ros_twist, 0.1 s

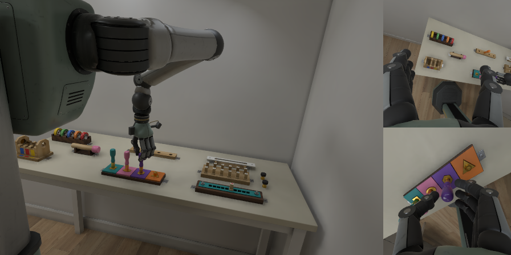R 423 -171 110, 1 0 -100, -59 -81 -1, 31, tips 0 -25 145, 23 23 146, 0 24 147, -23 23 147. L 432 384 439, 62 -18 -77, 2 -97 25, 126, tips 0 76 145, 23 -74 147, 0 -74 147, -23 -74 147. Base. Camera -411 -427 520, 95 6 -30, 9 -99 9

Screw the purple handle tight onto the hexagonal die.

right_twist: {linear: {x: -0.002, y: -0.008, z: 0.000}, angular: {x: 0.00, y: -0.06, z: 2.10}}
right_gripper: {position: 0.031}
right_thumb: {thumb_x: 0.000, thumb_y: 0.000, thumb_z: 0.000}
right_index: {index_x: 0.000, index_y: 0.000, index_z: 0.000}
right_middle: {middle_x: 0.000, middle_y: 0.000, middle_z: 0.000}
right_ring: {ring_x: 0.000, ring_y: 0.000, ring_z: 0.000}
left_twist: {linear: {x: 0.000, y: 0.000, z: 0.000}, angular: {x: 0.00, y: 0.00, z: 0.00}}
left_gripper: {position: 0.126}
left_thumb: {thumb_x: 0.000, thumb_y: 0.000, thumb_z: 0.000}
left_index: {index_x: 0.000, index_y: 0.000, index_z: 0.000}
left_middle: {middle_x: 0.000, middle_y: 0.000, middle_z: 0.000}
left_ring: {ring_x: 0.000, ring_y: 0.000, ring_z: 0.000}
cmd_vel: {linear: {x: 0.000, y: 0.000}, angular: {z: 0.00}}
